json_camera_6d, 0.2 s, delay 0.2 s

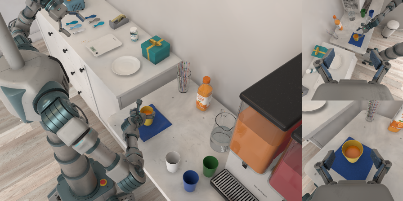R -34 60 1534, 30 -28 91, 95 19 -26, 96. L -349 -343 1338, 74 63 24, -52 76 -38, 96. Base. Camera 1318, -5 -66 -75
{"right": {"position": [-0.034, 0.060, 1.534], "rotation": [0.098, -0.942, -0.320, 0.948, 0.186, -0.259], "gripper": 0.096}, "left": {"position": [-0.349, -0.343, 1.338], "rotation": [0.423, -0.156, -0.893, -0.521, 0.764, -0.381], "gripper": 0.096}, "base": [0.000, 0.000, 0.000]}

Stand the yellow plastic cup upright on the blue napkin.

{"right": {"position": [-0.041, 0.017, 1.467], "rotation": [0.098, -0.942, -0.321, 0.948, 0.186, -0.258], "gripper": 0.096}, "left": {"position": [-0.349, -0.343, 1.338], "rotation": [0.423, -0.156, -0.892, -0.521, 0.764, -0.381], "gripper": 0.096}, "base": [0.000, 0.000, 0.000]}
